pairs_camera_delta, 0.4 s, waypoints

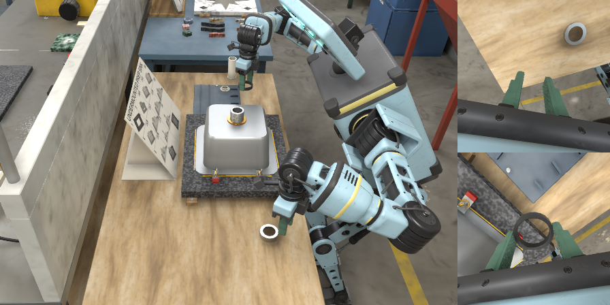R 69 -275 1760, -3 77 64, 47 -56 69, 58. L 151 194 1169, -4 77 63, 50 -54 68, 31. Base. Camera 1076, 3 -77 -63

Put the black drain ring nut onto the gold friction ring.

R: position x=-19 y=+35 z=-141 rotation rx=-0.4 ry=-0.3 rz=+0.4 grip=-10 | L: position x=+0 y=+0 z=+0 rotation rx=+0.1 ry=+0.0 rz=+0.0 | base forward=+0 left=+0 turn_left=+0.0
